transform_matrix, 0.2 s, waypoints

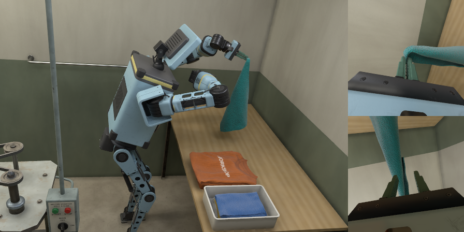R 487 -6 1224, 92 24 -31, -25 97 0, 42. L 618 4 1402, 90 -22 -37, -36 10 -93, 4. Base. Camera -276 -1764 1981, 23 85 -47, 97 -21 11
right matrix: -0.305 -0.253 0.918 0.487 -0.075 0.968 0.241 -0.006 -0.949 0.004 -0.314 1.224; gripper: 0.042
left matrix: -0.240 -0.357 0.903 0.618 -0.971 0.097 -0.220 0.004 -0.009 -0.929 -0.369 1.402; gripper: 0.004
base: 0.000 0.000 0.000

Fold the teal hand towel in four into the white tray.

left matrix: -0.239 -0.357 0.903 0.618 -0.971 0.094 -0.220 0.004 -0.007 -0.929 -0.369 1.403; gripper: 0.000
